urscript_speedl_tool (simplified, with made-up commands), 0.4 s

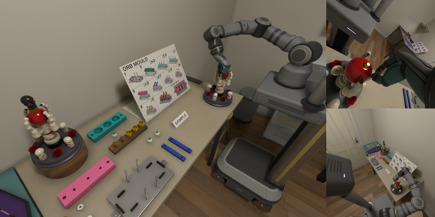R 313 424 787, 1 100 -2, 54 -2 -84, 1, tips 14 28 104, 15 46 106, 5 37 53. Base. Camera 1400, 0 64 77, 100 0 0

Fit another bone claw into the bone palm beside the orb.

speedl(in_tool([0.000, 0.000, 0.001, 0.00, 0.00, 0.00]), a=5)
rq_move(255)
set_thumb([0.000, -0.007, 0.003])
set_index([-0.001, 0.007, 0.003])
set_middle([0.000, 0.000, 0.000])
set_base([0.000, 0.000, 0.000])
